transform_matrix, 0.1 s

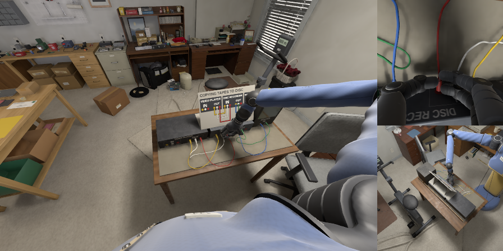R 621 -435 46, 11 13 -99, 3 99 14, 1, tips 0 -15 159, 15 6 161, -15 12 161. Base. Camera 131 -26 808, 65 -15 -75, -23 -97 0
matrix: -0.994 0.027 0.108 0.621 0.042 0.990 0.134 -0.435 -0.103 0.138 -0.985 0.046; gripper: 0.001; thumb: 0.000 -0.015 0.159; index: 0.015 0.006 0.161; middle: -0.015 0.012 0.161
base: 0.000 0.000 0.000

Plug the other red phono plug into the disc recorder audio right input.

matrix: -0.993 0.028 0.111 0.630 0.043 0.990 0.134 -0.436 -0.106 0.138 -0.985 0.046; gripper: 0.000; thumb: 0.000 0.002 0.148; index: 0.015 -0.008 0.152; middle: -0.015 -0.002 0.153
